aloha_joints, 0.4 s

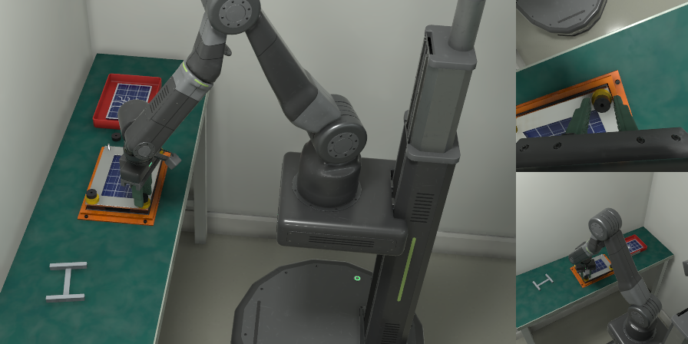R joints -19 41 100 0 38 -145, 489 80 58, 0 0 -100, 26 97 0, 34. Torso joints 410. Base. Camera 167 1401 1376, 3 -74 -68, -100 -8 4
[-0.337, 0.722, 1.753, -0.007, 0.664, -2.539, 0.30, 0.410, 0.000, 0.000, 0.000]

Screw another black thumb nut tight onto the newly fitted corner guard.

[-0.338, 0.723, 1.753, -0.006, 0.663, -2.739, 0.16, 0.410, 0.000, 0.000, 0.000]
